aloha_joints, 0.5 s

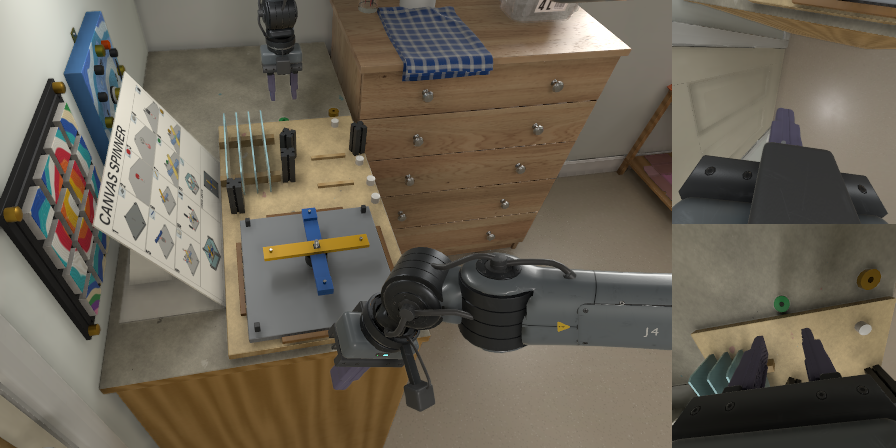R joints 43 70 -103 78 -30 -4 8, 279 -538 905, 0 0 -100, -100 0 0, 43. L joints -31 32 -19 115 -4 -57 -50, 291 250 965, 37 0 -93, -93 0 -37, 0. Torso joints 786. Base. Camera 373 506 1572, -16 -65 -74, -98 19 4
[-0.536, 0.554, -0.332, 2.015, -0.076, -0.987, -0.873, 0.00, 0.753, 1.215, -1.805, 1.364, -0.530, -0.075, 0.140, 0.46, 0.786, 0.000, 0.000, 0.000]

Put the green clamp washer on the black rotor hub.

[-0.535, 0.553, -0.332, 2.015, -0.076, -0.988, -0.873, 0.00, 0.677, 1.041, -1.864, 1.052, -0.412, 0.066, 0.133, 0.46, 0.786, 0.000, 0.000, 0.000]
